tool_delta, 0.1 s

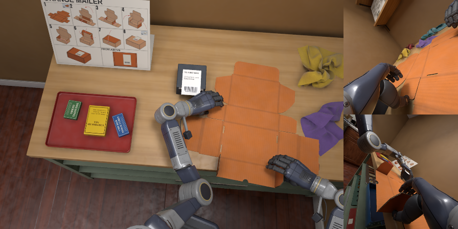R 395 1047 158, -43 85 31, -69 -53 50, 53, tips 15 13 124, 21 81 125, 4 80 125, -12 81 122, -28 83 109. L 176 1049 414, 48 85 21, -78 52 -34, 52, tips 15 -14 124, 21 -80 125, 4 -80 125, -12 -81 122, -27 -83 110. Base. Camera 1941, 0 94 35, 100 -1 0

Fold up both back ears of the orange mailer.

R512510507501496505499t500500500i500500500m500500500r499499500l500499500 L491498502500503505501t501500500i500500500m500500500 B500500500
